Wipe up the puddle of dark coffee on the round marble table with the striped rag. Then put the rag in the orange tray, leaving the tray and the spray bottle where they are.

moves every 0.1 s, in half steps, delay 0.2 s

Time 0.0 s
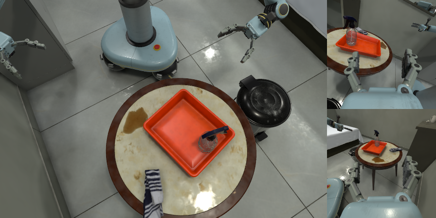C567 R380654357588519457458491410104e359618451 L551671379422514439438467571104e569610466

hold
L493494487496496500500
L484486467492488497500
L470478442488480497500
L455472423486474497500
L442470408486468495500
L432468401488462495500
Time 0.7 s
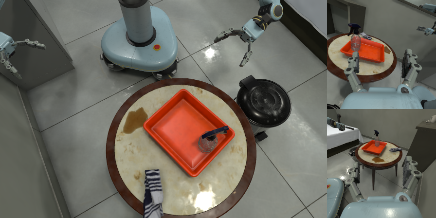C567 R380654357588519457458491410104e359618451 L548669372427511432432472568104e569610467

L430466403494460496500
L432464405498462496500
L434464407502464496500
L436462408506464494500
L442460410510464495500
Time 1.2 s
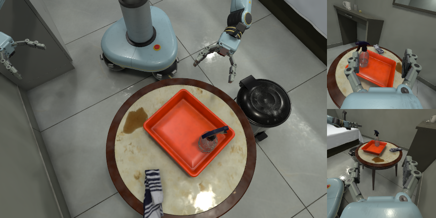C567 R380654357588519457458491410104e359618451 L531661346453507412413480545104e561619466

L446456410512466495500
L446456408518470495500
L444454404522472495500
L440456404528474496500
L440454402532476496500
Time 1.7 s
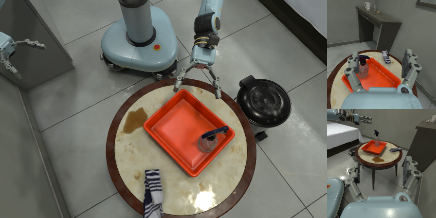C567 R380654357588519457458491410104e359618451 L515649319485519403402482511104e542630454

L434452401536482496500
L428450405540488495500
L424446413545496493500
R500498502 L421442421547500491500
L428442437545504491500
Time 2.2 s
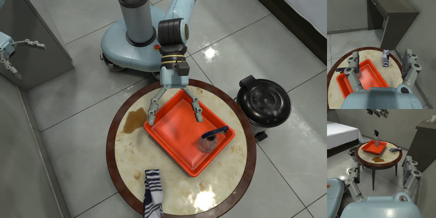C567 R380654357588519457458491410104e359618451 L498638293503549413401487490104e513626423

L441446458541506491500
L460456475535508492500
L475466488524506496500
L486478497514504497500
L496490502506502498500
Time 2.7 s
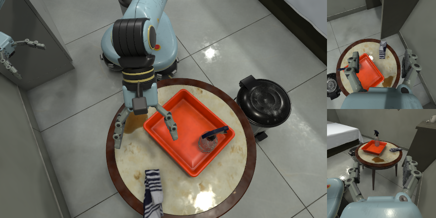C567 R380654357588519457458491410104e359618452 L483625280505576435400499491104e494595396

L500496502
hold
hold
hold
hold
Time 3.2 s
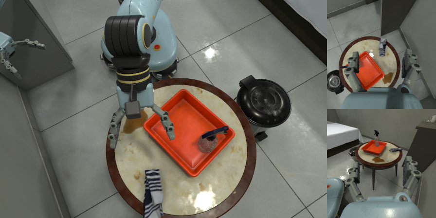C567 R380654357588519457458491410104e359618452 L482624280505579439400500492104e492588393

L502498500
hold
hold
hold
R500502500 L500500502
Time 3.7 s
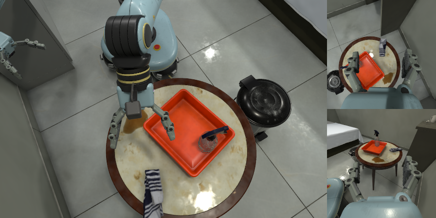C567 R380654357588519457458491410104e359618452 L482623280505579439400500492104e493588393

R500508500e500510500 L500508502e500512500
R500518502e500524502 L500520500e500524498
R500528502e500536504 L500530500e500534498
R500534500e500542502 L500534500e500544498
R500542500e500548502 L500542502e500552498
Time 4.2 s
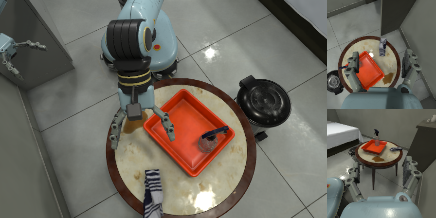C567 R380657357588519457458491410104e359620451 L482627280505579439400500492104e493591393

R500550502e500550500 L500552502e500556498
R500552502e500548498 L500552500e500554498
R500548500e500546498 L502548500e500552498
R500542500e500548500 L502542500500500500500e500552496
R500538500e500552504 L500538502e500552496
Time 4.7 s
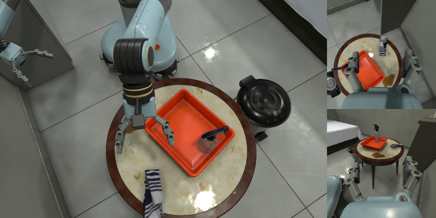C567 R380669357588519457458491410104e359632452 L482639280505579439400500492104e493604392

R500540502502500500500e500552506 L500538502e500552496
R500542502e500550504 L500542500e500552496
R500542502e500550504 L500542500e500550496
R500538500e500550504 L500540500e500550496
R500538500e500550504 L500536502e500550496
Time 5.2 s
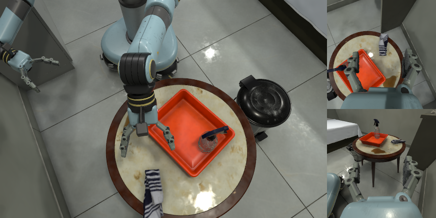C567 R380681357588520457458492410104e359645452 L482651280505579439400500492104e493619392

R500538500e500550504 L500538502e500552496
R500542502e500550502 L500542500502500500500e500552496
R500540500e500552504 L500542500e500552494
R502542500e500554504 L500542500e500556496
R502544500e500554502 L500544500e500558498
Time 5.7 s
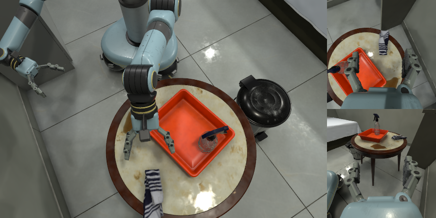C567 R380692357588520457458492410104e359659453 L482662280505580440400500492104e493632391

R500542502e498554504 L500542500e500558496
R500540500e498554504 L500540500e500558496
R500544502e498552502 L500542502e500558496
R500540500e498552502 L500542500e500556496
R500538500e498552504 L500540500e500556496
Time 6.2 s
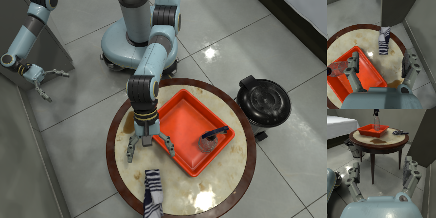C567 R380703357588520457458492410104e358673454 L482673280505580440400500492104e493648390

R500540500e498552502 L502540500e502556496
R500542500e498552502 L502542500e502556496
R500540500e498552502 L500540500e500556496
R500540500e498552504 L500538502e500556496
R500538500e498552504 L500536500498500500500e500556496
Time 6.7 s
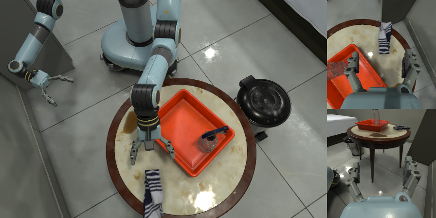C567 R380715357588520457458492410104e358687455 L482685280505580440400500492104e493663388

R500532500e498552504 L500532500e500554494
R500524500e496548506 L500524500e501548492
R500516500498500500500e498534504 L500514500e500532494
Re498516502 Le500514496
R500498500 L500496500
